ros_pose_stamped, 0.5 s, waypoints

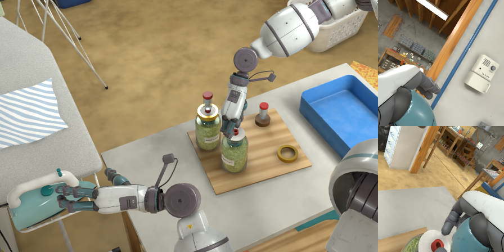R 592 -76 193, 0 3 -100, -19 98 3, 13, tips 24 34 133, 26 82 135, 9 54 92. L 628 502 473, 95 0 -31, -10 -95 -31, 119, tips 21 14 152, 30 -130 154, 6 -130 154. Base. Camera -82 897 1481, 46 -51 -73, -77 -64 -4
right_pose: {position: {x: 0.5920, y: -0.0763, z: 0.1928}, orientation: {x: 0.095, y: -0.995, z: -0.016, w: 0.001}}
right_gripper: {position: 0.0130}
right_thumb: {thumb_x: 0.0240, thumb_y: 0.0345, thumb_z: 0.1331}
right_index: {index_x: 0.0257, index_y: 0.0818, index_z: 0.1351}
right_middle: {middle_x: 0.0087, middle_y: 0.0540, middle_z: 0.0923}
left_pose: {position: {x: 0.6279, y: 0.5019, z: 0.4730}, orientation: {x: -0.800, y: 0.132, z: -0.578, w: 0.095}}
left_gripper: {position: 0.1190}
left_thumb: {thumb_x: 0.0214, thumb_y: 0.0135, thumb_z: 0.1519}
left_index: {index_x: 0.0299, index_y: -0.1296, index_z: 0.1536}
left_middle: {middle_x: 0.0058, middle_y: -0.1301, middle_z: 0.1545}
base: {forward: 0.0000, left: 0.0000, turn_left: 0.000}

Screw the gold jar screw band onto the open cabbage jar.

right_pose: {position: {x: 0.5490, y: -0.1270, z: 0.2130}, orientation: {x: 0.188, y: -0.982, z: -0.012, w: 0.002}}
right_gripper: {position: 0.0129}
right_thumb: {thumb_x: 0.0240, thumb_y: 0.0347, thumb_z: 0.1331}
right_index: {index_x: 0.0260, index_y: 0.0823, index_z: 0.1350}
right_middle: {middle_x: 0.0087, middle_y: 0.0540, middle_z: 0.0925}
left_pose: {position: {x: 0.6274, y: 0.5021, z: 0.4738}, orientation: {x: -0.800, y: 0.132, z: -0.578, w: 0.095}}
